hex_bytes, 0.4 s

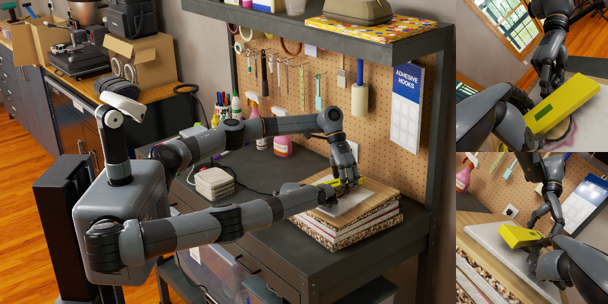R 236 1020 1630, 29 92 28, 66 -40 63, 0, tips 35 77 94, 30 110 120, 6 40 65, -13 37 60. L 300 980 1723, 2 100 2, -30 -1 96, 39, tips 17 -19 123, 26 -74 125, 6 -74 124, -15 -74 121. Camera 1115, -4 44 90, 100 8 0

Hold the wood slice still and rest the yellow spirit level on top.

800800800800800800FFF800800800800800800800800800800800800803805829800800800BE6800800800800800800800800800800800800
